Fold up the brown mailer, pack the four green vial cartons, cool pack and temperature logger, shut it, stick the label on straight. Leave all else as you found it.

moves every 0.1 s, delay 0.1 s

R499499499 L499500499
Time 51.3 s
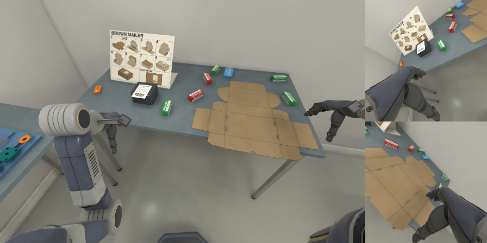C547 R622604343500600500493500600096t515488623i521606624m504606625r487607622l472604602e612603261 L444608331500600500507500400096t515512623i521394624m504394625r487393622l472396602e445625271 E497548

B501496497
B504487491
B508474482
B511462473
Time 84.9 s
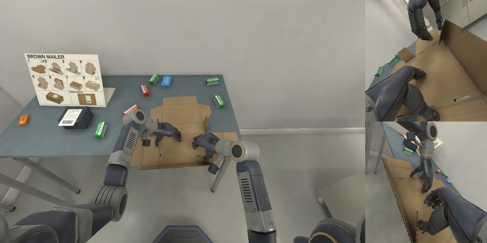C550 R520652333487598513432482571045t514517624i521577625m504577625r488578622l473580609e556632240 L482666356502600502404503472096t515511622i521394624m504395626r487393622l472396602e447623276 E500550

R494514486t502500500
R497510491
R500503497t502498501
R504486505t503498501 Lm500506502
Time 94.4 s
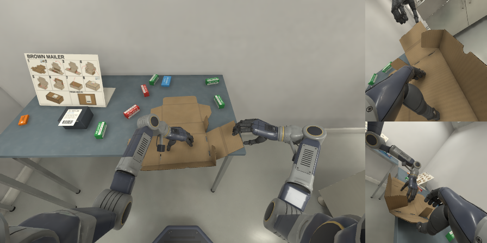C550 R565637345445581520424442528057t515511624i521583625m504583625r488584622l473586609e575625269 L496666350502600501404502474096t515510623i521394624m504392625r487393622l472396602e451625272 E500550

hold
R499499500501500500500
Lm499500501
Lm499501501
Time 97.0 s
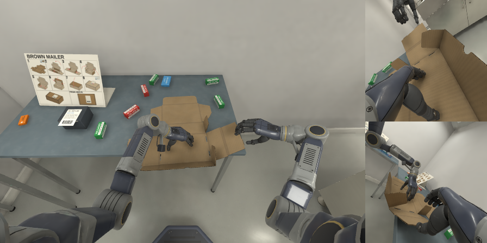C550 R565637345445581520424442528058t515510624i521583625m504583625r488584622l473586609e575625268 L497666350502600502404502473096t515510623i521394624m504393625r487393622l472396602e451625272 E500550

hold
hold
hold
Lm500504502
hold
hold
hold
Lm500505501
hold
hold
hold
hold
hold
hold
hold
Lt500498500
hold
hold
hold
hold
hold
hold
hold
hold
Lm500506502
hold
hold
hold
hold
hold
hold
hold
hold
hold
hold
hold
hold
hold
hold
hold
hold
hold
Lm500506501
hold
hold
hold
hold
Lm500506502
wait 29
Lt501498501
hold
hold
hold
hold
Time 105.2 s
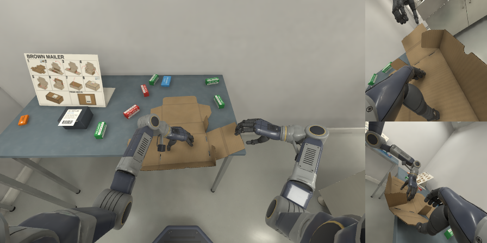C550 R565637345445581520424442528058t515510624i521583625m504583625r488584622l473586609e575625268 L497666350502600502404502474096t516509623i521394624m504394625r487393622l472396602e451625272 E500550

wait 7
Lm501506502
Lt500498500
hold
Lm500506502
Lt500499500
hold
hold
Lm500506501
hold
hold
hold
hold
hold
R486493514501496493500t500507500i500493500m500493500r500493500l500493500
R473488529503492485500t500512500i500488500m500488500r500488500l500487500
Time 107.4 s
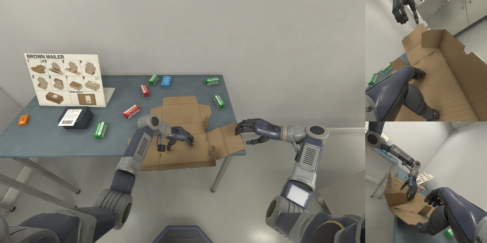C550 R565637345445581520424442528058t515510624i521583625m504583625r488584622l473586609e575625268 L497666350502600502404502474096t516510622i521394624m504394625r487393622l472396602e451625272 E500550

R466490537504490482500t500511500i500488500m500488500r500488500l500488500
R464495538504490483500t500503500i500497500m500499500r500494500l500495500
R463497539504490483500t500505499i500498500m500498499r500495500l500496500
R464498539505491483500t500502500i500497500m500496500
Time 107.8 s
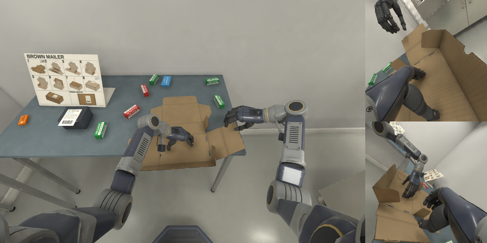C550 R553634359463591518409461514036t515521625i521571625m504572625r488571622l473573609e576618281 L497666350502600502404502473096t516509622i521394624m504394625r487393622l472396602e451625272 E500550

R464501538505491483500t500504500i500496500m500495500
R465507537504490484500t500504500i500498500m500499500
R469519534504490484500t501514497i500494499m500498499 Lt499499500m500505502
R476531528505491484500t500503500i500499500m500499500
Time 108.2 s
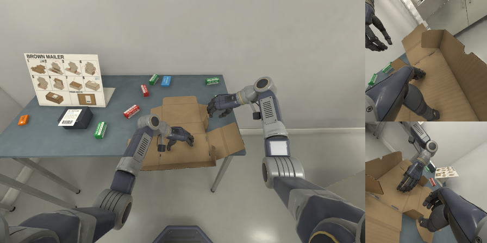C550 R538635376484597520401484497029t515525624i521569625m504569625r488568622l473571609e572607297 L497666350502600502404502474096t516509622i521394624m504394625r487393622l472396602e451625272 E500550

R486537515503495490500t500497500
R496536504t499498502i500498501m500497501r500495500l500496500 Lt499499500
R501528499501500500500m500495500l500495500
R501518498t500504500i500495500m500495500r500494500l500495500
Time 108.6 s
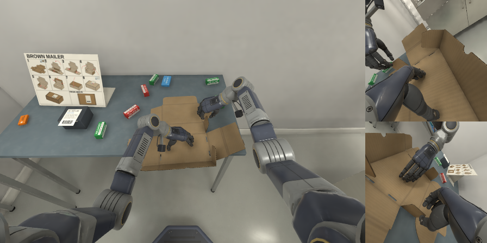C550 R532651384497597523401500489023t515529624i521566626m504566626r488565622l472568609e565601303 L497666350502600502404502473096t516509622i521394624m504393625r487393622l472396602e451625272 E500550

R500509499t500506500i500494500m500494500r500494500l500495500 Lm500506501
Rt500506500i500494500m500495500r500494500l500495500
Ri500494500m500495500r500494500l500495500
Rt500505500i500494500m500495500r500494500l500495500
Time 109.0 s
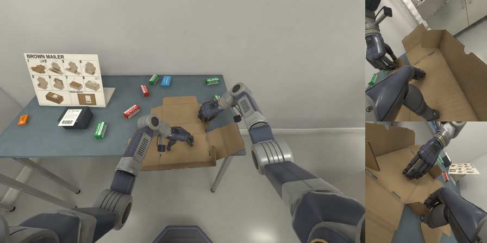C550 R531655384497597524401499488011t515534625i521559626m504560626r488559622l472563609e565601303 L497666350502600502404502473096t515509622i521394624m504393625r487393622l472396602e451625272 E500550

Rt500506500i500494500m500495500r500494499l500495500
Rt500506500i500494500m500494500l500495500
Rt500504498i500496498m500499499r500495500l500493500
Rt501513495i499492497m500498498
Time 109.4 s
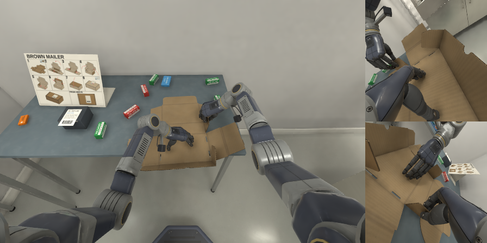C550 R531654384497597524401499489000t515538626i521554626m504553626r487552621l472555609e565601303 L497666350502600502404502473096t515509622i521394624m504393625r487393622l472396602e451625272 E500550

Rt502521491i499489495m500497497
Rt503524490i499488495m500495498r501496498
Ri499487494r501495498l500499500
hold
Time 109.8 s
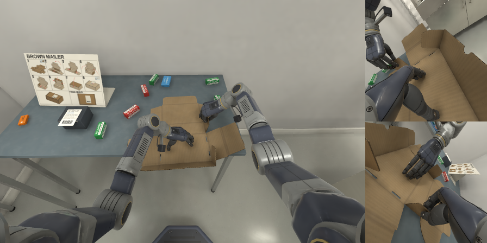C550 R531655384497597524401499488000t515540624i521553625m504553625r487550622l472551609e565601303 L497666350502600501404502473096t515509622i521394624m504393625r487393622l472396602e451625272 E500550

Rt502523490
hold
Lm500506502
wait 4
R500499498
hold
Ri499488495r501495497
hold
R499499499
hold
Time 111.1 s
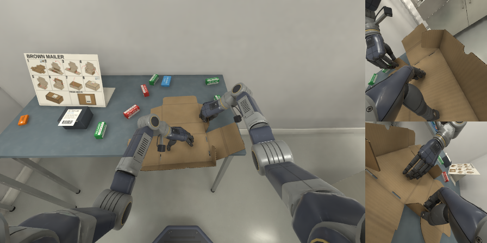C550 R532654384497597524401499488000t515540624i520553625m504553625r487549622l472550609e565601303 L497666350502600502404502473096t515509622i521394624m504393625r487393622l472396602e451625272 E500550

hold
R500499499
hold
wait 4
R499496495
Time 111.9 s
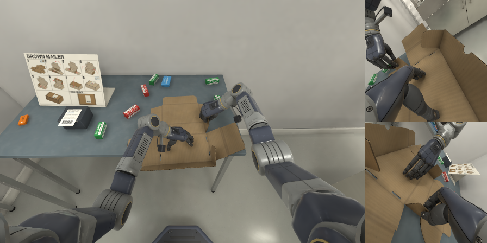C550 R531654384497597524401499488000t515540624i520553625m504553625r487549622l472550609e565601303 L497666350502600502404502473096t515509622i521394624m504393625r487393622l472396602e451625272 E500550

R499493490 Lt500499500
R499493486
R500494484
R501494483
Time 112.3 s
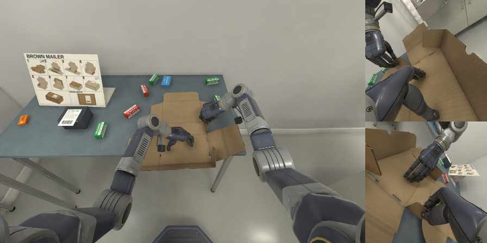C550 R531653380497597525401500488000t515540624i519553625m504552625r487549621l472550609e566605299 L497666349502600501403503474096t515509622i521394624m506393625r487393622l472396602e451625272 E500550

R501496482
R500499481
R500501480 Lm496506501
R500502481
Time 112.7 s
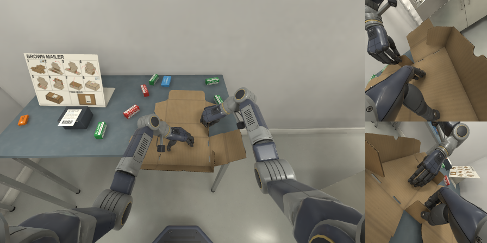C550 R532652372497597525401500489000t515540624i519553625m504552624r487548621l472550609e568613291 L497666349502600501403503475096t516509622i521394624m507394625r487393622l472396602e451625272 E500550

R499505481 Lm495506501
R499509481e504510486 Lm495505502
R500512481t501522491i501487495r501498499 Lt499498501m494504502
R500516481 Lm494503502
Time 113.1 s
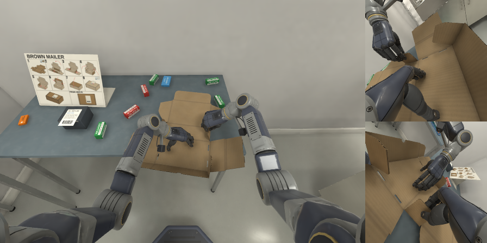C550 R533653366497596526401500489000t514540624i520554626m504552624r487548621l472550609e570617286 L497666349502600501403503475096t516509622i521394624m505397625r487393622l472396602e451625272 E500550

R500520481t504522490i500486494r501498499 Lt499499500m494501501
R500524481
R499527482 Lm496500501
R499523487 Lm496500501
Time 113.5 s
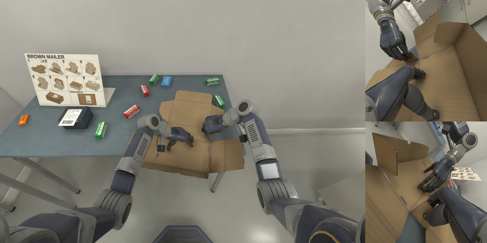C550 R533657362496596527401499490000t508540623i520555626m504552625r488549621l472550609e570620281 L497666350502600501403503475096t516509622i521394624m503396625r487393622l472396602e451625273 E500550

R499521489 Lm497499501
R500518491
Lm497499501
Lm497498501
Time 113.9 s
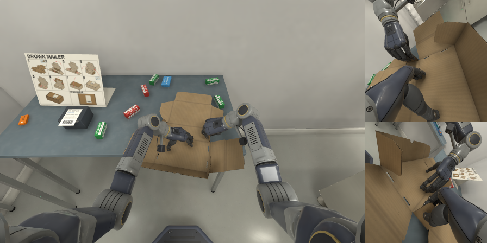C550 R534658362496596527401499490000t508540623i520555626m504552625r488549621l472550609e570621280 L497666350502600501403503474096t516509622i521394624m503396625r487393622l472396602e451625273 E500550

hold
Lm498498501
Lm498497501
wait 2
Lm498497500
Lm498496500
hold
Lm498496500
Lm498496500
hold
Lm498496500
hold
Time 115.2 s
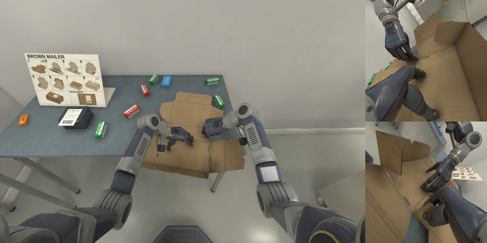C550 R534658361496596527401499490000t508540623i520555626m504552625r488549621l472550609e570621280 L497666350502600501404502474096t516508622i521394624m504393625r487393622l472396602e451625273 E500550

Lt498499500m498496500
hold
hold
Lm499496500
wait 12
Lt497500500
hold
Lm499497500
R500511492
R501505492
R501504491
R501504490 Lt499499500
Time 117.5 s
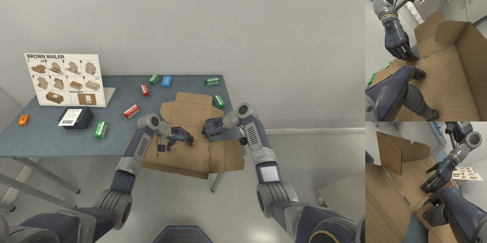C550 R534658361497597526401499490000t509540623i520555626m504552625r488549621l472550609e570621280 L497666350502600501404502474096t515509622i521394624m505393625r487393622l472396602e451625272 E500550

R500504491 Lm498498501
Rt507522491r500499499
Lm497500501
Lm497501501
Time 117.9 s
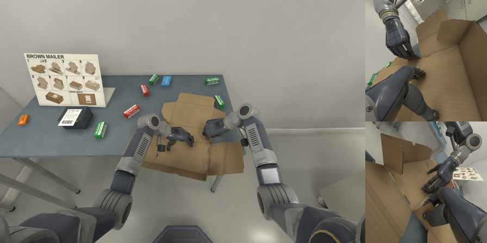C550 R534658359497597525401499490000t509540623i520556626m504552625r488549621l472550609e570622278 L497666349502600501403502474096t515510622i521394624m505391625r487393622l472396602e451625272 E500550

Lm497502501
hold
Lm497503501
hold
Lm497504502
hold
Lt500498501m496505502
hold
Lm496505501
Lm496505501
Lm497506501
Rt506522491 Lm497506501
Lt501498500
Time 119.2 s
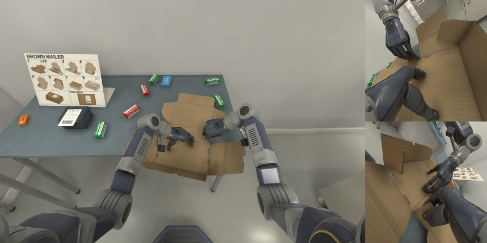C550 R534658359497597525401499490000t509540623i520556626m504552625r488549621l472550609e570622278 L497666349502600501403502474096t515510622i521394624m504392625r487393622l472396602e451625272 E500550

hold
Lm497506502
hold
Lm498507502
hold
hold
Lm498508502
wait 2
Lm498508502
Rt505522491i500484493r500499500
Lm498508502
hold
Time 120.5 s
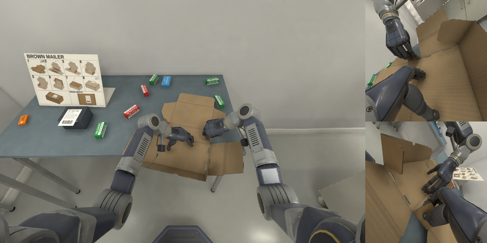C550 R534658359497597525401499490000t510540623i523556626m504552625r488549621l472550609e570622278 L497666349502600501403502474096t515510622i521394624m504393625r487393622l472396602e451625272 E500550

Lm498509502
hold
Lm499509502
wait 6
Rt503522491i497483493
hold
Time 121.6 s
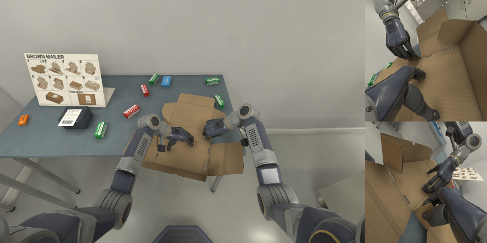C550 R534658359497597525401499490000t510540623i523556626m504552625r488549621l472550609e570622278 L497666350502600501403502474096t516510622i521394624m504393625r487393622l472396602e451625272 E500550

Lm498509501
hold
hold
R499502496 L497505498
R500499498 L498502497m499508502
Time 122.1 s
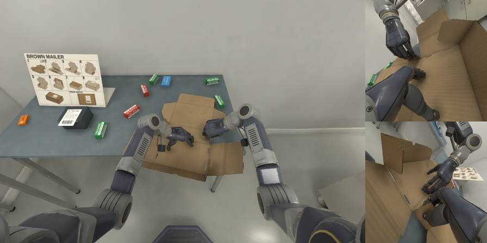C550 R534658358497597525401499490000t510540623i522556626m504552625r488549621l472550609e570622278 L497666349502600501403502474096t516509622i521394624m504394625r487393622l472396602e451625272 E500550

R500499503499497499500 L498501498
R498498510500494499500t502522491i498482493r500498499 L498501499t500502501
R497498515500492500500 Lt500504501m499505501
R497498517500491500500 Lm501503501
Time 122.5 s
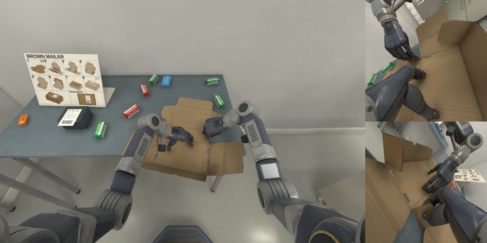C550 R534658362495597523402499483000t511540624i523556627m504552625r487548621l472550609e570618284 L497666349501600501404502474096t515511623i521394624m502399626r487393622l472396602e451625272 E500550

R497498518501491500500 Lt500501500m501501501
R496499519501491500500 Lm502500501
R495498518501491500500 Lm502499500
R495498517501491500500
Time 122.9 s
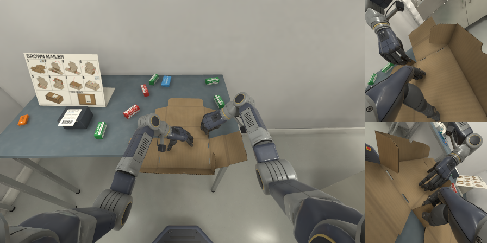C550 R532658370492597522405499470000t511540624i523555626m504552625r487549621l472550609e568609295 L497666349501600501404501473096t515512623i521394624m503397626r487393622l472396602e451625272 E500550

R497498512501493500500t500523491r501497499 Lm501499500
hold
Lm501500500
R500499498
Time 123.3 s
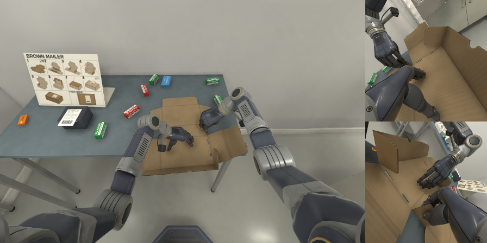C550 R531658373491597522407499464000t511540624i523555626m504552625r488549622l472550609e567604300 L497666349501600501404501473096t515512623i521394624m503395626r487393622l472396602e451625271 E500550

Rt500521491i497484494 Lm502500500
Rt500509497i498493498m500498499r500499499 L499499498
R500498499t500499500i500501500m500501500r500501500 L499494498
Rt500498500i501502500m500502500r500502500l500502500 L505493496
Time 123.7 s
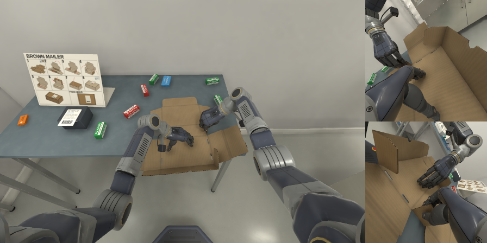C550 R531658373491597522407499464001t510539624i522556627m504553625r487549622l472550609e567604300 L497665348500600500404500473096t515512623i521394624m505394625r487393622l472396602e451625271 E500550

Rt500498500i501503500m500503500r500503500l500504500 L511495492500499500500m499499500
R500496502499505499500t500497500i500504500m500504500r500504500l500505500 L510503491500498500500
R499493507497512499500t502494500i499506499m500507500r500507499l500512500 L504510496
R498491511496515499500t503495500i499504499r500508500l500510500 L501514498
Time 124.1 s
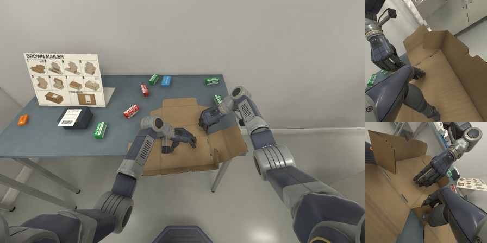C550 R531657375493597522405500469007t511536625i523559627m504556625r487553621l472555609e567604300 L500665346500600500404500472096t515512623i521394624m504394625r487393622l472396602e451626270 E500550

R499491512496515499500t504501500i499498499m500499500r500503501l500502500 L499515499
R500494509497511499500t503508500i499494500r500496501l500495500 L498516498
Rt502507500m500496501r500495500
R500502502t501507500i499494500m500496501r500494499l501494500 Lm498498501
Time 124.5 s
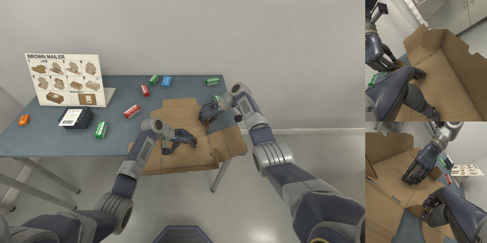C549 R531654380498598517401500487004t515538625i521557626m504557625r487555622l472558609e566602303 L501667348502600502404503472096t516513623i521394624m506395624r487393622l472396602e452626271 E500550

Ri500493500m500495500l501495500 Lt499499500
Rt500503499i500496499m500499499r500499500l500495500 Lm497497502
Rt501512495i499495497m500498498r501498499l500497500
Rt502521492i499492496m501497498r501497499 Lt499498501m496497502
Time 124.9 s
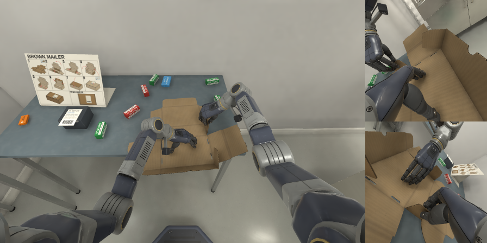C549 R531654380498598518401500487000t515538625i521553626m504554625r487553622l472552609e566602303 L501667348503600502404503472096t515514622i521394624m505395624r487393622l472396602e452626271 E500550

Rt503525489i499489495m501495497 Lt499497501
Rt502523490r500496498 Lm496496502
Rm500494497
Rr501495498 Lt499497501m496495501
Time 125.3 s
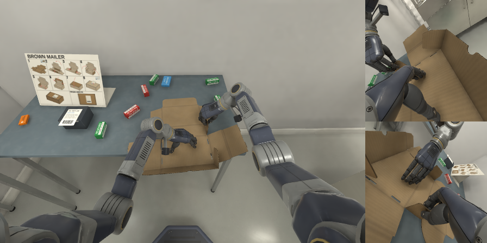C549 R531654380498598518401500487000t515541624i521554625m504554625r487554622l472551609e566602303 L501667348503600502404504472096t515513623i521394624m505395626r487393622l472396602e452626271 E500550

Lt499497501
Lt499497501
R501500502 Lt499497501m495495501
Lm495494500
hold
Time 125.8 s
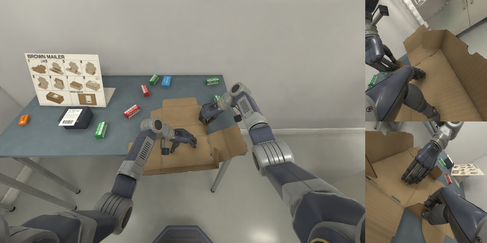C549 R531654380498598518401500487000t515541624i521554625m504554625r488554622l472551609e566601304 L501667348503600502404504472096t515512623i521394624m505395626r487393622l472396602e452626271 E500550

hold
R501499497
R502497492
R503496488
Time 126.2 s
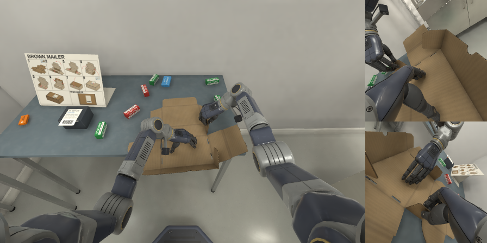C550 R532653378498598518401500487000t515541624i521554625m504554625r488553622l472551609e567603301 L501667348503600502404503472096t515513623i521394624m504393625r487393622l472396602e452626270 E500550

R503496485 L499515498
R502497483 Lt498497501
R502499481499500500500
R502501480501500500500t505522490 Lt498496501m496498501
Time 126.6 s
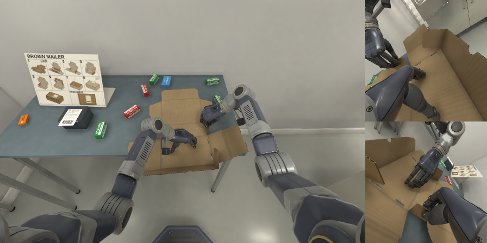C550 R532651373497598520401500487000t513541624i521554625m504554624r488553622l472551609e569609295 L501667347503600502404503472096t516513623i521394624m503391625r487393622l472396602e452626270 E500550

R502503480503500501500 Lm497499501
R502506480502500500500
R502508483501500500500t507522490m501495498r500496498
R501508488 Lm498500501
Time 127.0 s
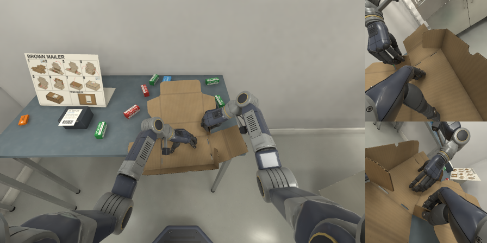C549 R533652367497597525401500487000t512541624i521553625m504554624r488553622l472551609e570615289 L501667348503600502404503472096t515513623i521394624m503391625r487393622l472396602e452626271 E500550

Rt509522491 Lt498495501m498501501
hold
Lm498502502
R501506496
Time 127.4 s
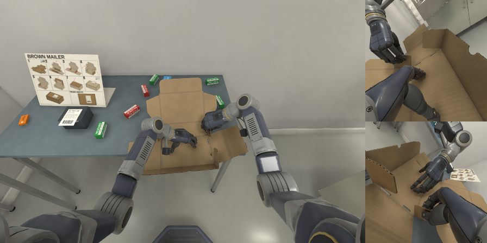C549 R533652366496596526401499487000t513541624i521553625m505554624r487553621l472551609e570617287 L501667348502600502404503472096t515514622i521394624m503391625r487393622l472396602e452626271 E500550

R502509491 Lt498494502m499503502
R503512485 Lt498493502
R502515482t510523491m500496499r501497499 Lt498492502m499504502
R502516483
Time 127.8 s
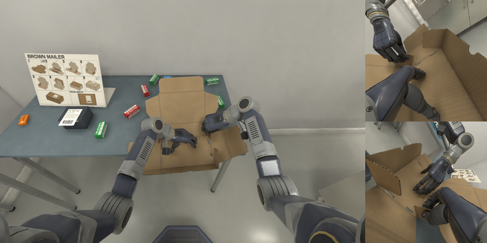C549 R534654362496596526401499487000t513541624i521553625m505554624r487553621l472552610e570620283 L501667348503600502404503472096t515513623i521394624m503391625r487393622l472396602e452626271 E500550

R503518485l501498499 Lm499505502
R503518488 Lt498491502
R502518490 Lm499506502
R502518492
